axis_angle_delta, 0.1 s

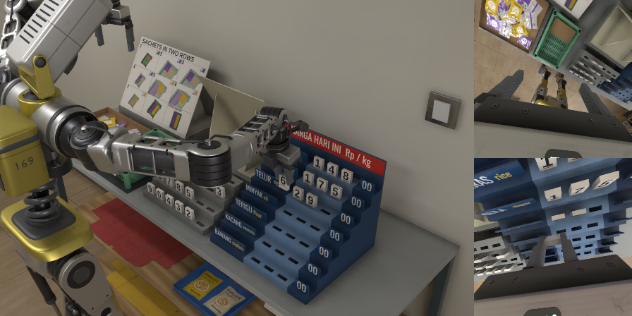R 485 -419 224, 27 1 -96, 1 -100 -1, 29. L 403 220 469, 0 0 -100, 30 -95 0, 110. Base. Camera -445 -1208 1043, 59 61 -53, 71 -70 -2

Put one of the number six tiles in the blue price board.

right position: 0.9 -5.4 0.1; rotation: -0.94 -0.30 -0.14 0.3; gripper: 1.9
left position: 0.0 0.0 0.0
